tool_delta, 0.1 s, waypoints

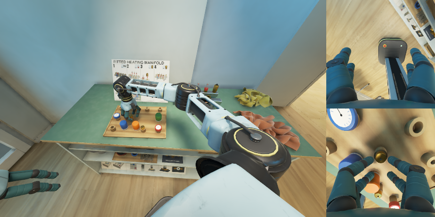R -189 496 450, 1 100 0, 66 0 75, 26, tips 18 -21 131, 19 22 131, -19 22 131, -19 -22 131. L -346 345 33, 0 100 0, 75 0 66, 112, tips 19 66 131, 19 -66 131, -19 -66 131, -19 66 131. Base. Head -41 44. Camera 553, 0 69 72, 100 0 0

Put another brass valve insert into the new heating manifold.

R501501509500500501478t500503500i500494500m500495500r500505500 L500500500500500500500 B500500500 E501500
